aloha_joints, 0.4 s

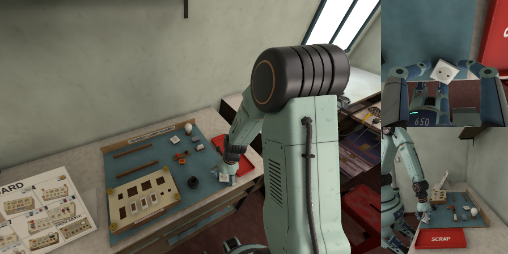R joints 17 25 131 9 16 94, 320 -104 42, -1 0 -100, -48 -88 0, 62, tips 0 -39 147, 34 20 147, -34 20 147. Torso joints 260. Base. Camera 50 180 732, 67 -26 -70, -36 -93 0
[0.289, 0.433, 2.290, 0.156, 0.282, 1.636, 0.44, 0.000, -0.039, 0.147, 0.034, 0.020, 0.147, -0.034, 0.020, 0.147, 0.260, 0.000, 0.000, 0.000]

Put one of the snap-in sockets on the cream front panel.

[0.289, 0.434, 2.291, 0.158, 0.280, 1.635, 0.26, 0.000, -0.025, 0.147, 0.022, 0.013, 0.147, -0.022, 0.012, 0.147, 0.260, 0.000, 0.000, 0.000]
